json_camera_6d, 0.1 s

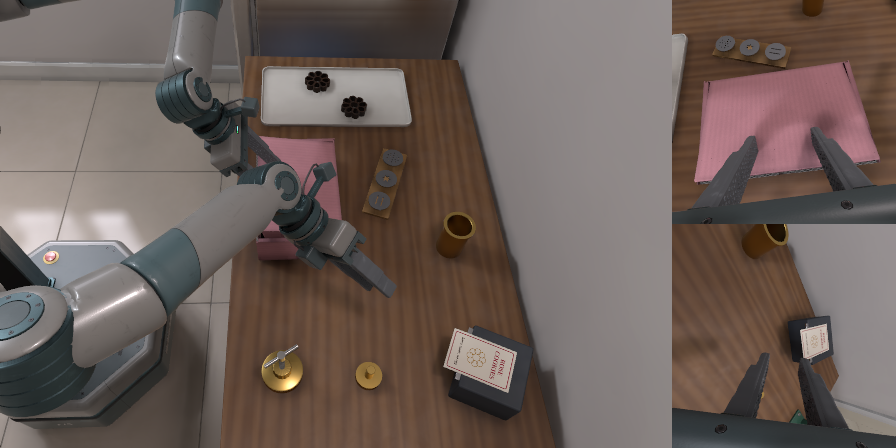R 68 100 858, 62 57 54, 59 11 -80, 39. L -124 -93 1038, 46 43 77, 9 85 -52, 71. Base. Camera 949, 6 -53 -85
{"right": {"position": [0.068, 0.100, 0.858], "rotation": [0.513, -0.817, 0.264, 0.592, 0.114, -0.798], "gripper": 0.039}, "left": {"position": [-0.124, -0.093, 1.038], "rotation": [0.883, -0.309, -0.355, 0.086, 0.848, -0.524], "gripper": 0.071}, "base": [0.000, 0.000, 0.000]}

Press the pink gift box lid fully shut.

{"right": {"position": [0.131, 0.138, 0.856], "rotation": [0.430, -0.798, 0.422, 0.644, -0.057, -0.763], "gripper": 0.041}, "left": {"position": [-0.129, -0.081, 1.056], "rotation": [0.893, -0.300, -0.336, 0.088, 0.847, -0.524], "gripper": 0.071}, "base": [0.000, 0.000, 0.000]}
